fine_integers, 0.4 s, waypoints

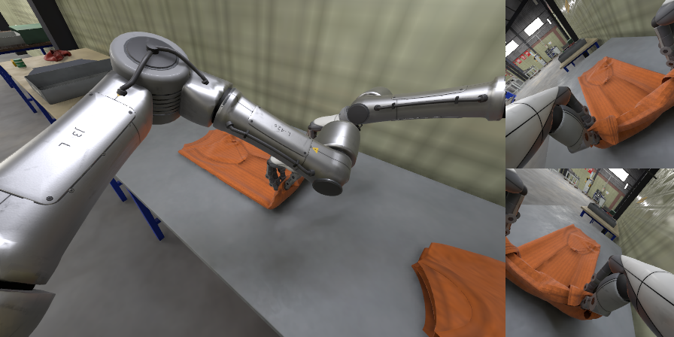R 720 -220 925, 3 4 -100, 64 77 5, 1, tips 17 40 136, 25 55 136, 7 58 136, -12 53 132. L 559 -88 925, 3 4 -100, -64 -77 -5, 3, tips 16 -34 135, 26 -52 135, 9 -54 136, -11 -52 132. Base. Head 0 42. Camera 140 -3 1363, 74 0 -67, 0 -100 0
71954,-22004,92503,10578,29387,763,70,1662,3964,13553,2536,5513,13603,659,5794,13615,-1159,5251,13204,55942,-8812,92536,-29083,10510,-288,259,1569,-3379,13523,2593,-5152,13488,907,-5364,13608,-1129,-5210,13189,0,0,0,2,7346

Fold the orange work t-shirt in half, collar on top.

74147,-19274,96333,10553,29349,846,0,2231,7943,11581,1944,3296,12519,565,4510,12921,-1150,5214,13153,58131,-6068,96306,-29012,10471,-252,0,2126,-7563,11663,1889,-3261,12538,536,-4131,12918,-1127,-5171,13159,1,-45,6,-3,7344
